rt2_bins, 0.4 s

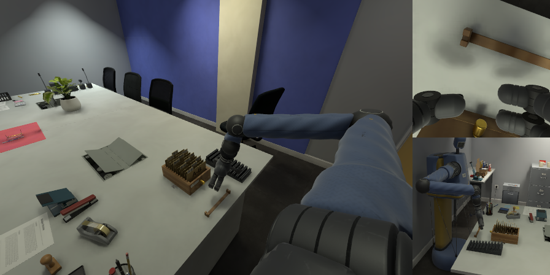R 531 -555 834, 23 2 -97, -34 94 -6, 32, tips 0 -28 159, 15 26 160, -15 27 160. Base. Head -44 31. Camera 117 -73 1490, 61 -60 -52, -70 -72 0

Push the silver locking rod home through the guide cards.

0 116 127 170 128 128 128 201 128 128 128 128 128 128 128 128 128 128 128 128 128 128
